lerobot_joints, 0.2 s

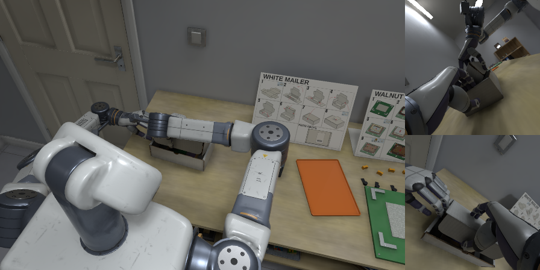R joints 90 10 -97 98 45 -88 98, 569 50 100, 14 -2 -99, 98 -10 14, 68, tips 15 5 124, 23 89 125, 6 88 125, -10 40 66, -22 39 60. L joints 50 35 -47 55 143 -83 -96, 586 153 58, -4 -78 -63, 4 63 -78, 30, tips 15 -24 124, 21 -69 125, 4 -69 125, -13 -70 122, -27 -72 109. Torso joints 537. Base. Camera -141 -211 894, 67 15 -72, 24 -97 2
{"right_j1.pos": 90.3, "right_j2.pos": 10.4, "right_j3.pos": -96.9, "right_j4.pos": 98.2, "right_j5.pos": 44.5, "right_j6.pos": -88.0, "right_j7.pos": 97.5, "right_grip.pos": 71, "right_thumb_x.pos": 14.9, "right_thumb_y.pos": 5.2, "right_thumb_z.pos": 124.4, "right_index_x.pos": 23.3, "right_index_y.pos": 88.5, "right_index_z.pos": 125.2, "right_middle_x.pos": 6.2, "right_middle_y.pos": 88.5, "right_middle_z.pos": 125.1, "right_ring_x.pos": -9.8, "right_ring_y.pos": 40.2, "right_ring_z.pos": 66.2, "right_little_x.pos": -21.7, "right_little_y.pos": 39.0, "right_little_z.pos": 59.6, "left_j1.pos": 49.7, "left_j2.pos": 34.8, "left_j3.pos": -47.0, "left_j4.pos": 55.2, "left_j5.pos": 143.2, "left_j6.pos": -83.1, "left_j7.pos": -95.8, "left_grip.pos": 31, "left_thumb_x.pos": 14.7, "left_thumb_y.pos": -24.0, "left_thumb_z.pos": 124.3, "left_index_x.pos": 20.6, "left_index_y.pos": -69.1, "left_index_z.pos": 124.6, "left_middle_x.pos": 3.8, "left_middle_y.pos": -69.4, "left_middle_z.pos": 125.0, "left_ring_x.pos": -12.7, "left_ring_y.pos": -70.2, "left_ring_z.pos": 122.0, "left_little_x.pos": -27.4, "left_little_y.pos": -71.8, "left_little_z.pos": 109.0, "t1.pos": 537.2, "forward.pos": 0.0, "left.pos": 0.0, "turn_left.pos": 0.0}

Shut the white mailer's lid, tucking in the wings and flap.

{"right_j1.pos": 89.4, "right_j2.pos": 9.8, "right_j3.pos": -97.9, "right_j4.pos": 97.7, "right_j5.pos": 42.6, "right_j6.pos": -87.7, "right_j7.pos": 98.3, "right_grip.pos": 56, "right_thumb_x.pos": 15.1, "right_thumb_y.pos": 10.7, "right_thumb_z.pos": 124.4, "right_index_x.pos": 24.3, "right_index_y.pos": 88.5, "right_index_z.pos": 125.2, "right_middle_x.pos": 6.0, "right_middle_y.pos": 88.0, "right_middle_z.pos": 125.2, "right_ring_x.pos": -9.9, "right_ring_y.pos": 40.3, "right_ring_z.pos": 66.6, "right_little_x.pos": -21.3, "right_little_y.pos": 39.0, "right_little_z.pos": 59.0, "left_j1.pos": 49.9, "left_j2.pos": 34.1, "left_j3.pos": -47.7, "left_j4.pos": 53.6, "left_j5.pos": 142.3, "left_j6.pos": -83.5, "left_j7.pos": -96.1, "left_grip.pos": 16, "left_thumb_x.pos": 14.7, "left_thumb_y.pos": -24.0, "left_thumb_z.pos": 124.7, "left_index_x.pos": 20.6, "left_index_y.pos": -61.1, "left_index_z.pos": 123.6, "left_middle_x.pos": 4.6, "left_middle_y.pos": -61.4, "left_middle_z.pos": 123.6, "left_ring_x.pos": -12.8, "left_ring_y.pos": -70.3, "left_ring_z.pos": 122.0, "left_little_x.pos": -27.3, "left_little_y.pos": -72.2, "left_little_z.pos": 109.0, "t1.pos": 536.6, "forward.pos": 0.0, "left.pos": 0.2, "turn_left.pos": 0.0}
